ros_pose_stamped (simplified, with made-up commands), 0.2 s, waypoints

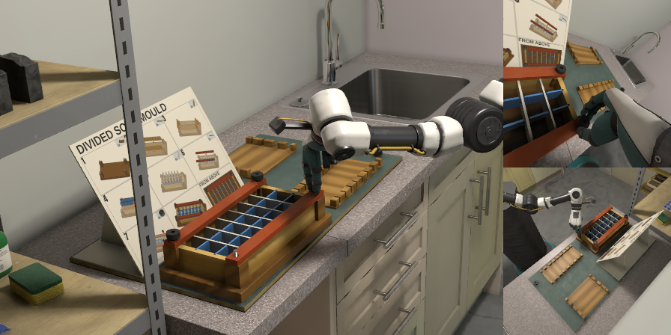R 571 -322 114, 1 0 -100, -25 -97 0, 20, tips 15 28 125, 24 63 126, 7 62 126, -10 41 61, -21 40 55. Base. Camera 1198 1099 815, -30 -87 -39, -94 35 -6
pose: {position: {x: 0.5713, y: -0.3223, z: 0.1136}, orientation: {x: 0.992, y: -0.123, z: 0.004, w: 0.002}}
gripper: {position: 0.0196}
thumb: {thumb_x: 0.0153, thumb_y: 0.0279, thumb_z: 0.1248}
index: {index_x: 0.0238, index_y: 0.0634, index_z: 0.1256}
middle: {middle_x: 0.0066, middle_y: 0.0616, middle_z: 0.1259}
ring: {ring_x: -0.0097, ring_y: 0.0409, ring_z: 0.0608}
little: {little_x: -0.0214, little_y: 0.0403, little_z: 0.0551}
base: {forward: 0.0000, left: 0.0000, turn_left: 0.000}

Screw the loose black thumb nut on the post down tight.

pose: {position: {x: 0.5709, y: -0.3231, z: 0.1137}, orientation: {x: 0.978, y: -0.207, z: 0.002, w: 0.001}}
gripper: {position: 0.0050}
thumb: {thumb_x: 0.0157, thumb_y: 0.0293, thumb_z: 0.1248}
ring: {ring_x: -0.0098, ring_y: 0.0410, ring_z: 0.0606}
little: {little_x: -0.0211, little_y: 0.0402, little_z: 0.0550}
base: {forward: 0.0001, left: 0.0000, turn_left: 0.000}
